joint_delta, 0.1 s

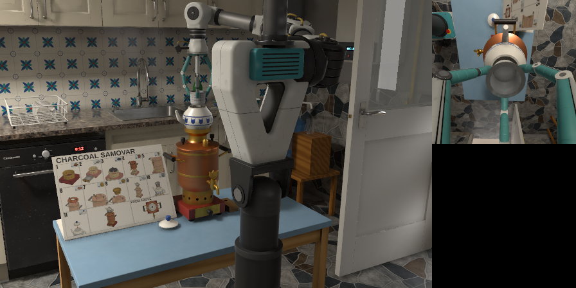R joints 103 36 -90 68 -83 101 -115, 621 -186 479, 0 0 -100, 85 -53 0, 52, tips 0 -30 199, 29 18 199, -29 17 199. Torso joints 480. Base. Camera -771 621 698, 82 -52 -25, -54 -84 1

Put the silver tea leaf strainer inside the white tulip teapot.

R497505499511495492505485t500504499i490496498m511496498 B500500500
